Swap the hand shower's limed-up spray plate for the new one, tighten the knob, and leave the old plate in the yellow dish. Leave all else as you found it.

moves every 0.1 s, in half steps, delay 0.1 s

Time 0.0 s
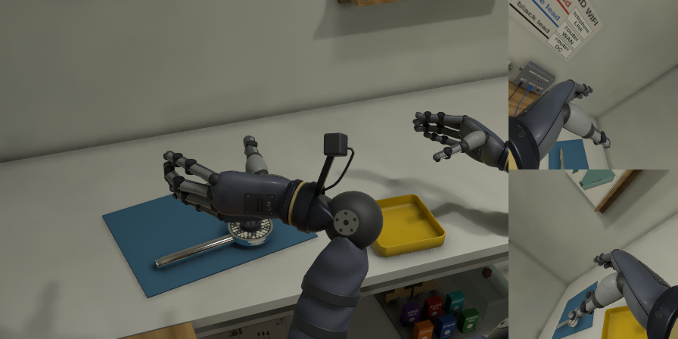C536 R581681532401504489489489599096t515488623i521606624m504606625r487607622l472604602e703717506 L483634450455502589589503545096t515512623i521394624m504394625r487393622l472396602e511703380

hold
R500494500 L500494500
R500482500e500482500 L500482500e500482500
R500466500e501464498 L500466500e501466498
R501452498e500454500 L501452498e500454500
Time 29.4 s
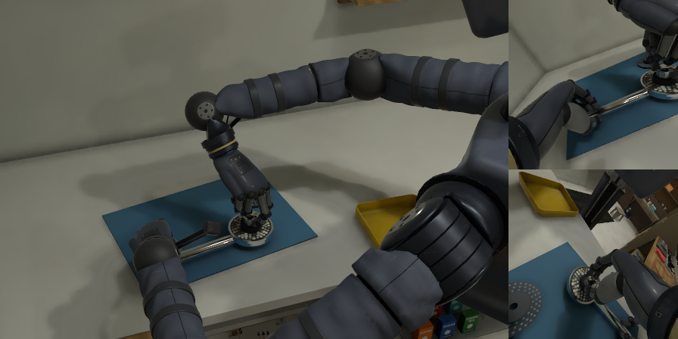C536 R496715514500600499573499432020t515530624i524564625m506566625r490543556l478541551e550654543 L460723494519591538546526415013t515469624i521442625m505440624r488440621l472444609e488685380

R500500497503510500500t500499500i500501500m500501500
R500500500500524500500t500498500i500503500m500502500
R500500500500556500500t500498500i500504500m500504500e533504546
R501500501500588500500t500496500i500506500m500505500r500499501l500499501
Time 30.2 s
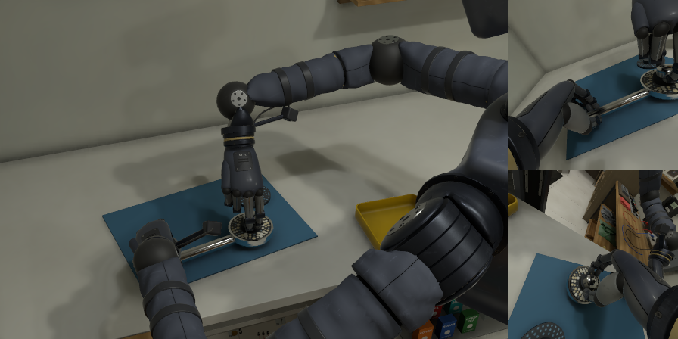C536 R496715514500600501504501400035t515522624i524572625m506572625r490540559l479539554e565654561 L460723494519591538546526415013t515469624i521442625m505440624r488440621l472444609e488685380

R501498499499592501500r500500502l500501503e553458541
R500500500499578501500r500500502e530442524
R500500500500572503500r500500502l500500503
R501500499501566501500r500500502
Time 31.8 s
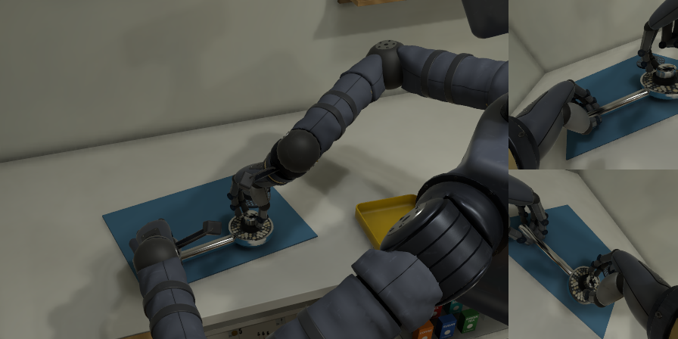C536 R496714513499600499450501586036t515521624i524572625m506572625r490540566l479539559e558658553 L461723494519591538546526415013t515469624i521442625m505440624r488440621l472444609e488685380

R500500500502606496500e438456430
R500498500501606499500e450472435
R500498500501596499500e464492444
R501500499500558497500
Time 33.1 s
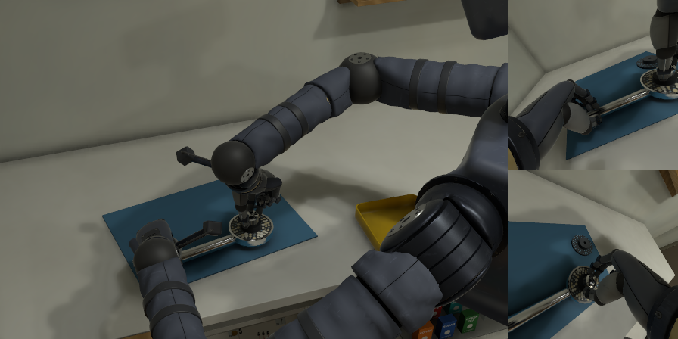C536 R496714514500600500539500592025t515527624i524568625m506567626r490540566l479539559e547653538 L461723494519591538546526415013t515469624i521442625m505440624r488440621l472444609e488685380

R499500501500498500500t500499500i500497500m500498499
R499500501500496500500t501508498i499497499m500494498r500500499l500500499
R500500500500492500500t501514496i499494498m500490497r500500497l501500497
R500500500500484500500t501513497i499495499m500492498
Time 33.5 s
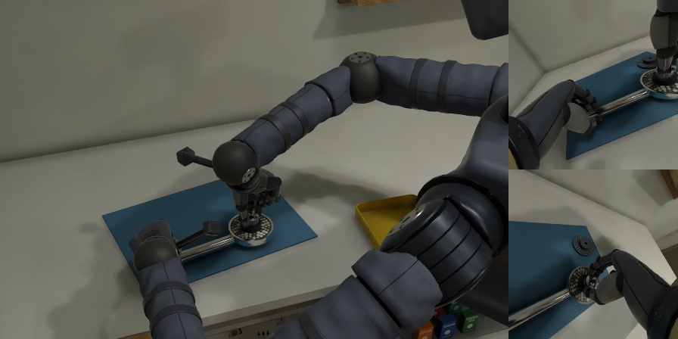C536 R496714514500600500536500593023t515528624i524566625m506566625r490540565l479539558e547653539 L461723494519591538546526415013t515469624i521442625m505440624r488440621l472444609e487685380

R500500500500450500500t501514496i499494498m500492497r500500497l501501497
R500500500500416500500r500500497e528488547
R500500500500398500500l500500498
R500500500500394500500t500515496i499493498m500491497r500500497l500500498
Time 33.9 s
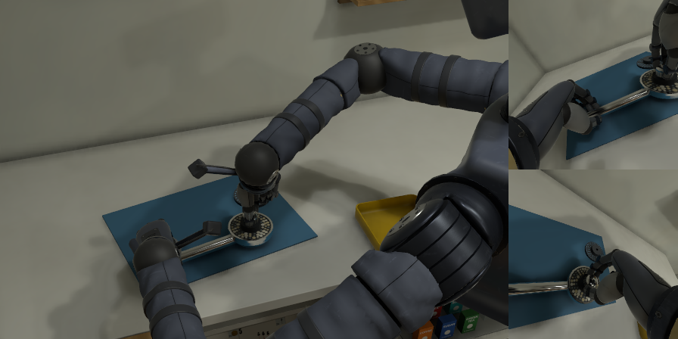C536 R496714514500600500484500599022t516529624i524566625m506566625r490540561l479540555e552650547 L461723494519591538546526415013t515469624i521442625m505440624r488440621l472444609e488684380

R500500500500394500500t501518495i499492498m500490497l500500498e550462565
R500500500499396499500t501520494i499491498m500489496r500501497l500501498
R501500499499396499500t501517495i499493498m500491497l500501498
R501500499499394501500t500513496i499495498m500493497e569476559
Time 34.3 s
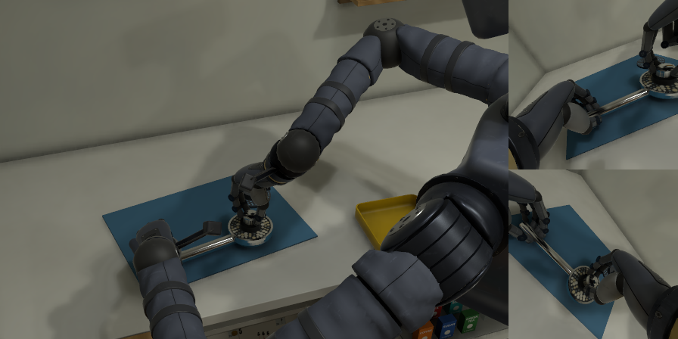C536 R496714514501600500419500559022t516529624i524565625m506566625r490541558l479541552e564644561 L461723494519591538546526415013t515469624i521442625m505440624r488440621l472444609e488685380

R501500499499394501500r499501499l500501499
R500500500500398500500t500515496i499494499m500492497l500501499e557472540
R500500500499412499500t501517495i499493499m500491497r500501499
R500500500497426500500t501519494i499492498m500490496r500502499e519464510
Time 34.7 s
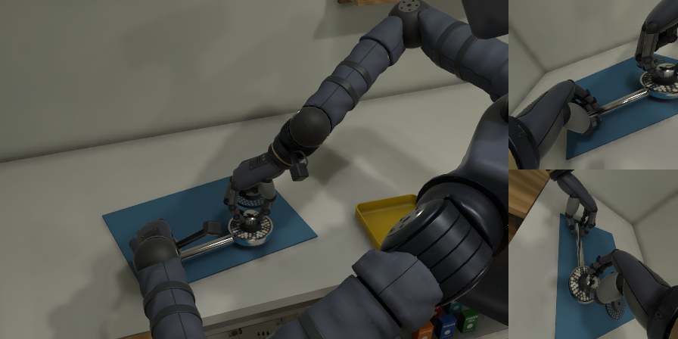C536 R497714514501600501401501489022t515529624i524566625m506566625r490542557l478542551e575638569 L461723494519591538546526415013t515469624i521442625m505440624r488440621l472444609e487685380

R500500500497434500500
R500500500499440501500t500514496i499494498m500492497 Lt502471488i499513495m500513493r501502500
R500500500500444500500t500516495i499493498m500491497
R499500501500446500500t500513497i499495499m500493498e508540509
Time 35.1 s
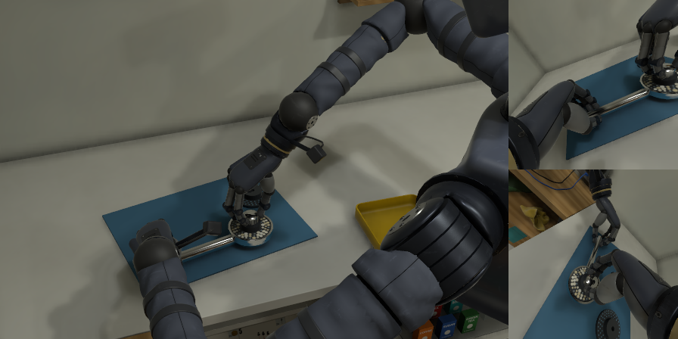C536 R497714514500600500413500451022t515529624i524565625m506566625r490543556l478542551e576632569 L461723494519591538546526415013t515469624i521442625m504440624r488440622l472444609e488684380

R497500500500446500500e512576513
R500500500500440500500t500516495m500492497
R500500500500428500500t501519494i499493498
R500500500500420500500t501521493i498492497m500490496
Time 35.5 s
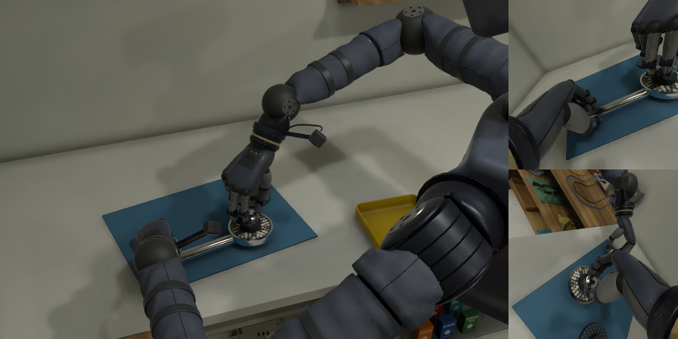C536 R497714514500600501441501420022t515528624i524565625m506566625r490543556l478542551e577644570 L461723494519591538546526415013t515469624i521442625m504440624r488440622l472444609e488684380

R500500500500410500500
R499500501500400500500e434528446
R499500499500394500500
R499500499500392500500e420504421
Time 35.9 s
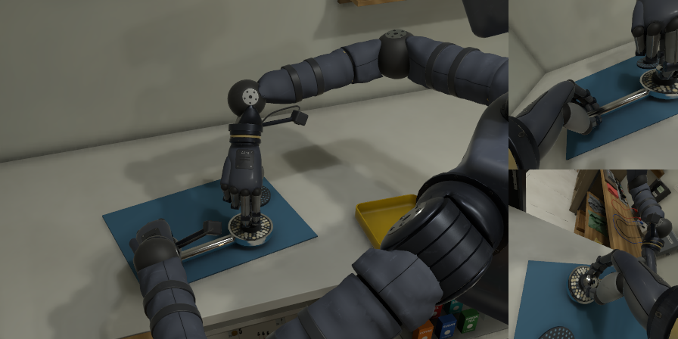C536 R496714514499600500514500401022t516529624i523565625m506565625r490543556l478542551e563654559 L461723494519591538546526415013t515469624i521442625m504440624r488440622l472444609e488684380

R499500499501392499500
R499500499501400499500
R500500500501436499500e455490443
hold
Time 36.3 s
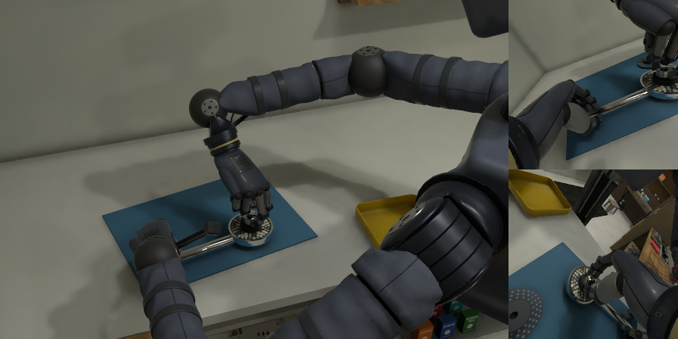C536 R496714514500600498572499430022t516529624i523566625m506565625r490543556l478542551e551653544 L461723494519591538546526415013t515469624i521442625m504440624r488440622l472444609e488685380

Rt499519494i499491498
Rt498513496i500494499m499493497 Li499512495r500504499
hold
R500500500
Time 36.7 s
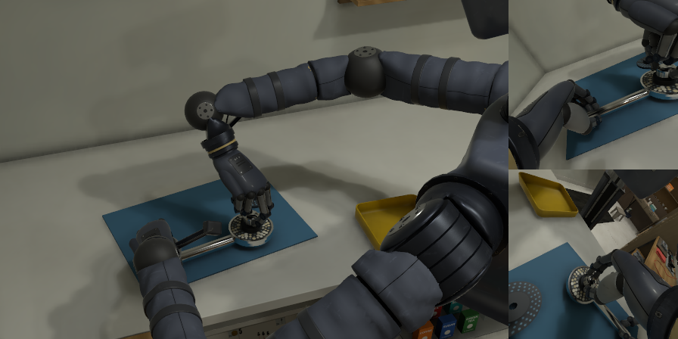C536 R496714514500600500573500432022t515529624i524566625m505566625r490543556l478542551e550653543 L461723494519591538545526415013t515469624i521442625m504440624r488440622l472444609e488685380

Rt500507498i499497499m500496499
Rt501500500i499500500m501500500
R500500500500506500500t500499500i500502500m501502500
R500500500500516500500t500498500i500503500m500503500
R500500500500540500500t500497500i500504500m500504500
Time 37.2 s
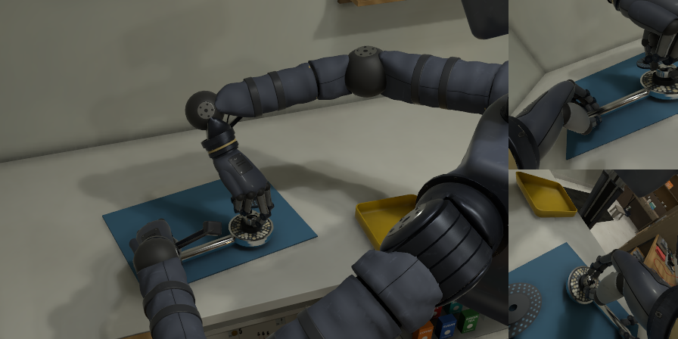C536 R496714514500600500569500428027t515526624i524568625m506568625r490543556l478542551e551653545 L461723494519591538545526415013t515469624i521442625m504440624r488440622l472444609e488685380

R500500500500572500500t500495500i500504500m500504500r500499502l500499501
R501500501500596500500m500503500r500500504l501498505e567502579
R501500501500604500500r500499504l500499503
R503500500500606500500r500497504l501498503e583488576
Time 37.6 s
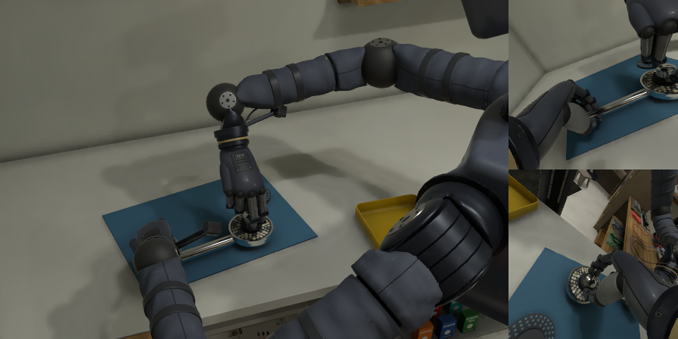C536 R496714514500600501513501401035t515522624i524572625m506572625r490542560l478540554e563654559 L461723494519591538545526415013t515469624i521442625m504440624r488440622l472444609e488684380

R501500499499606501500r500498504l501498503
R500498500499598501500i500501500r500499505e562464549
R501498499499584501500r500501503e538444531
R499498499500574503500r500500502l500500502
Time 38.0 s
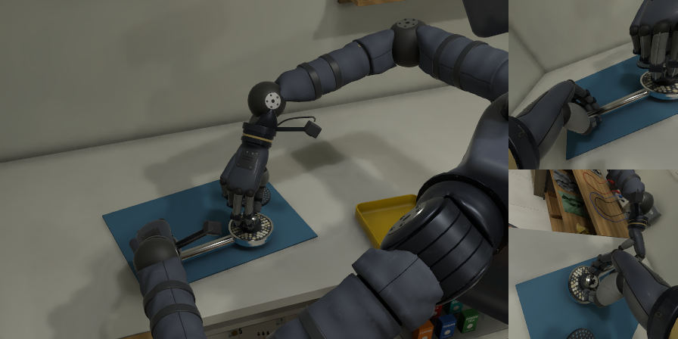C536 R497714514501600501445501416036t515521624i524572625m506572625r490540565l479538557e575646569 L461723494519591538545526415013t515469624i521442625m504440624r488440622l472444609e488685380

R499500499500568503500r500500501
R500500500499560501500
R501500499499556499500l500501501e501466499
R501500499499554499500e503514503
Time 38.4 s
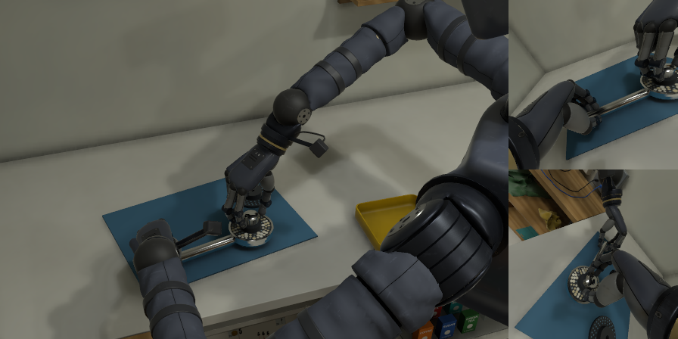C536 R497714514500600500414500449036t515521624i524573625m506572625r490540566l479539559e576635570 L461723494519591538545526415013t515469624i521442625m504440624r488440622l472444609e488685380

R500502497500564500500e509562510
R499500501500578500500e503578503 Le501504499
R497498503500592500500
R496498501501600501500
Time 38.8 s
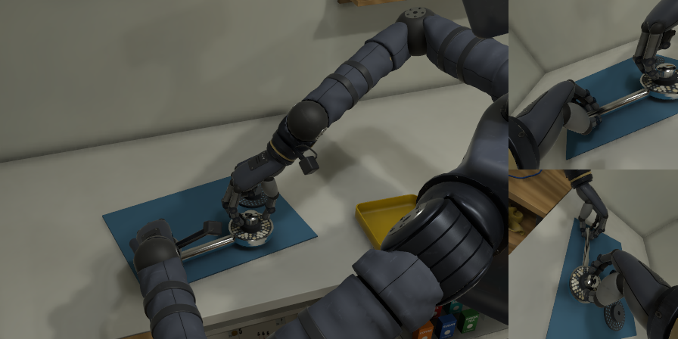C536 R497714513501600499400501501036t515521624i524573625m506572625r490540566l479539560e576647570 L461723494519591538545526415013t515469624i521442625m504441624r488440622l472444609e488685380

R496500498501604501500 Lt503470488i500511496r500505498
R497500500501606499500e431528443
R499500501501606499500e426516435
R500500500501606499500e429508432
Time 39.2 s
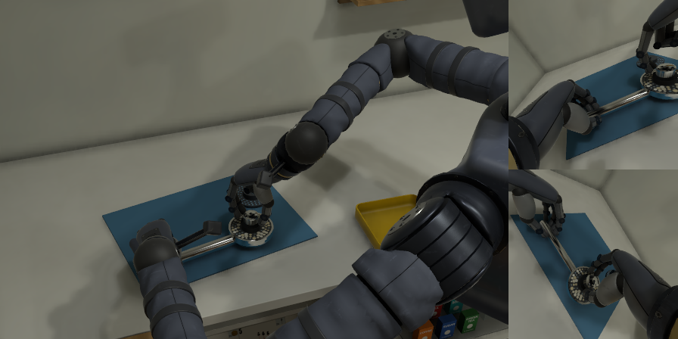C536 R496714513499600499429500571036t515521624i524573625m506572625r490540566l479539560e564653559 L461723494519591538545526415013t515469624i521442625m504441624r488440622l472444609e488684380

R500502500501606499500e435512429
R500500500502606496500e438492427
R500500500502606496500e441466427
R499498501501606499500e453480435
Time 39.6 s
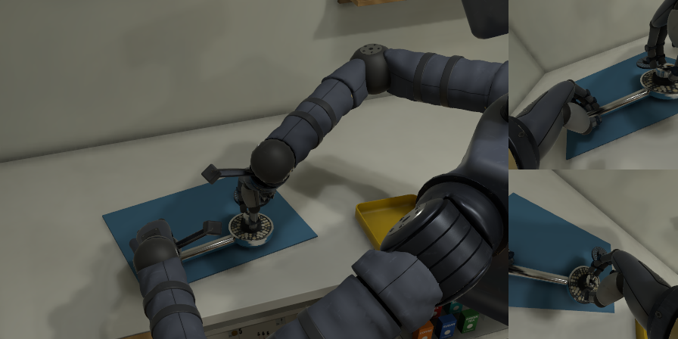C536 R496714514500600500499500600036t515521624i524573625m506572625r490540566l479539560e551651545 L461723494519591538545526415013t515469624i521442625m504441624r488441622l472444609e488685380

R500498500501590499500
R500500500500550497500
hold
hold
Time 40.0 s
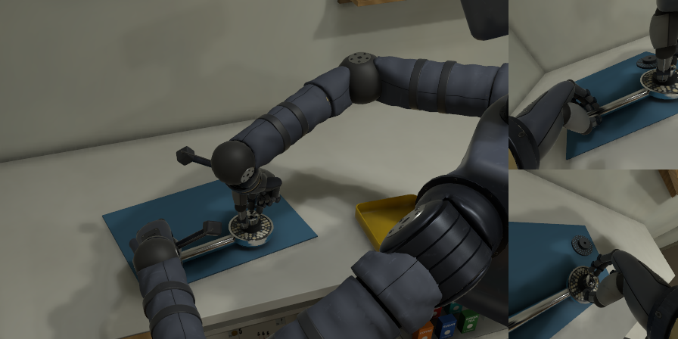C536 R496714514500600500540500592036t515521624i524573625m506572625r490540566l479539560e547653538 L461723494519591538545526415013t515469624i521442625m504441624r488441622l472444609e488685380

Rt500502500i500499500m500497500
Rt500510500i500490500m500495500
R499500501499498501500m500495500
R499500501499496501500t500503500i500496500m500495500
R499500501500496500500t500501499m500498499
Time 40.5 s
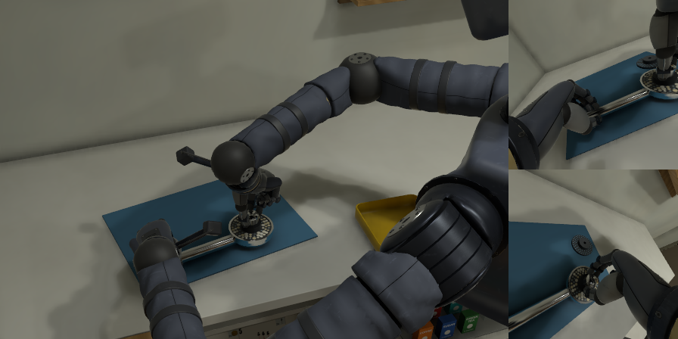C536 R496714514500600500539500592024t515527625i524566626m506568626r490540566l479539560e547653539 L461723494519591538545526415013t515469624i521442625m504441624r488441622l472444609e488685380

Rt501510497i499495498m500495497r500500498l500500498
R500500500500494500500t502519495i498491498m500492497r500500497l501500497
R500500500500484500500t501517495m500492497r500500497
R500498500500450500500m500491497r500500497l501501497
